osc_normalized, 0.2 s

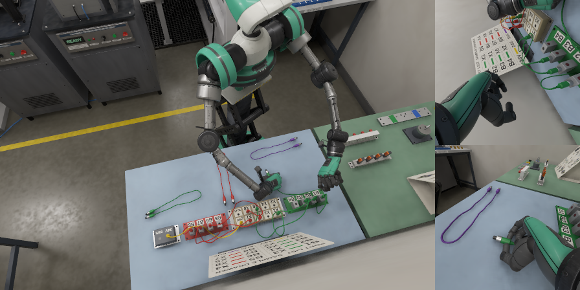R 421 -186 845, -46 19 -87, 35 94 1, 2, tips 19 34 105, 19 58 106, 6 43 65, -10 41 58, -21 40 52. L 670 -101 1064, 86 -15 -50, 17 98 1, 15, tips 17 -26 106, 17 -68 108, 6 -43 74, -10 -40 66, -21 -39 59. Base. Camera 616 -643 2021, -39 27 -88, 62 78 -3

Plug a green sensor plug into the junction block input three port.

[0.000, 0.000, 0.019, 0.000, 0.000, 0.000, 1.00, 0.000, 0.000, 0.000, 0.000, 0.000, 0.000, 0.000, 0.007, -0.009, -0.006, 0.004, -0.009, -0.003, 0.006, -0.006, 0.000, 0.000, 0.000, 0.000, 0.000, 0.000, 0.70, 0.000, 0.000, 0.000, 0.000, 0.000, 0.000, 0.000, 0.000, 0.000, 0.000, 0.000, 0.000, 0.000, 0.000, 0.000, 0.000, 0.000, 0.000]
